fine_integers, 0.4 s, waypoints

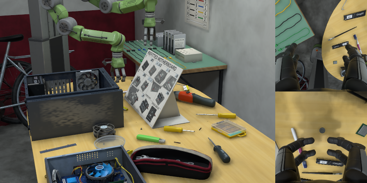R 462 -128 45, 0 0 -100, -72 69 0, 30, tips 18 -23 131, 18 23 131, -18 23 131, -18 -22 131. L 542 155 235, 0 0 -100, 26 -97 0, 126, tips 18 74 147, 18 -74 147, -18 -74 147, -18 74 147. Base. Camera 1507 -2034 759, -41 85 -34, 90 43 -2
46169,-12781,4470,12297,-28905,7,3015,1843,-2332,13106,1842,2283,13092,-1842,2283,13092,-1842,-2250,13067,54221,15512,23508,31141,4092,0,12610,1842,7400,14657,1842,-7408,14653,-1842,-7408,14653,-1842,7408,14653,0,0,0

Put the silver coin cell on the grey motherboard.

44931,-13386,1448,12418,-28835,141,3051,1843,-2345,13115,1842,2306,13101,-1842,2306,13102,-1842,-2283,13096,54225,15527,23503,31141,4092,-5,12610,1842,7400,14657,1842,-7409,14653,-1842,-7409,14653,-1842,7408,14653,3,29,1
